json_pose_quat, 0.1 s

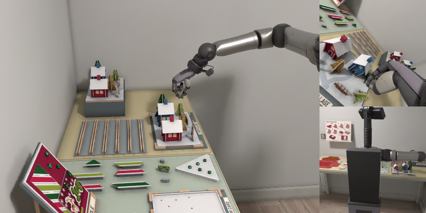R 477 -441 116, 0 1 -100, 100 -7 0, 0, tips 13 34 102, 14 43 103, 5 37 61, -8 34 54. Base. Camera 721 683 614, -13 -89 -43, -99 14 1
{"arm": {"position": [0.477, -0.441, 0.116], "rotation": [0.004, -0.733, -0.680, -0.004], "gripper": 0.000, "thumb": [0.013, 0.034, 0.102], "index": [0.014, 0.043, 0.103], "middle": [0.005, 0.037, 0.061], "ring": [-0.008, 0.034, 0.054]}, "base": [0.000, 0.000, 0.000]}

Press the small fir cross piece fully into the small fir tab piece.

{"arm": {"position": [0.480, -0.480, 0.095], "rotation": [0.000, -0.721, -0.693, 0.000], "gripper": 0.006, "thumb": [0.013, 0.026, 0.105], "index": [0.013, 0.053, 0.105], "middle": [0.005, 0.037, 0.063], "ring": [-0.008, 0.034, 0.056]}}
